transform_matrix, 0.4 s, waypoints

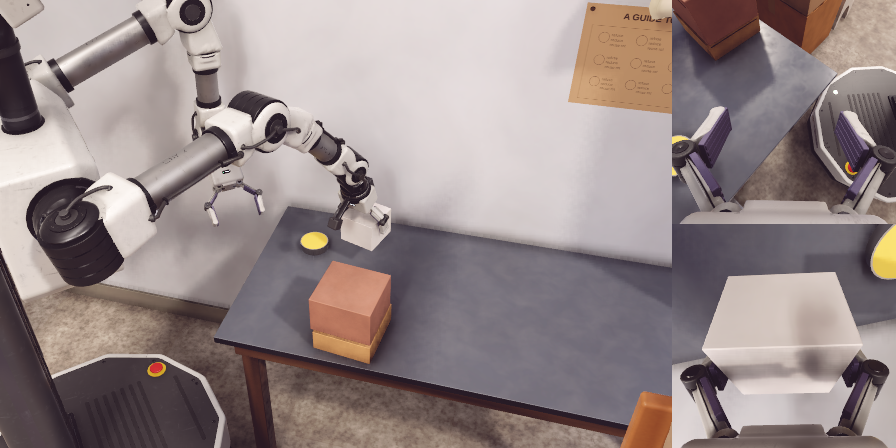R 711 -8 107, 30 16 -94, -47 88 0, 87. L 429 82 168, -8 -80 -60, -99 10 0, 96. Camera 30 -1159 1170, 36 69 -62, 88 -48 -2
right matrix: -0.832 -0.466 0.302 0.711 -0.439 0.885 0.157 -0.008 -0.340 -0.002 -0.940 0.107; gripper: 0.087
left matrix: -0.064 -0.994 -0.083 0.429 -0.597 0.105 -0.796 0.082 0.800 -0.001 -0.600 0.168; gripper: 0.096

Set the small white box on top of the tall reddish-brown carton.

right matrix: -0.764 -0.583 0.275 0.640 -0.549 0.812 0.198 -0.098 -0.339 0.001 -0.941 0.204; gripper: 0.085
left matrix: -0.064 -0.994 -0.083 0.429 -0.596 0.105 -0.796 0.082 0.800 -0.001 -0.600 0.168
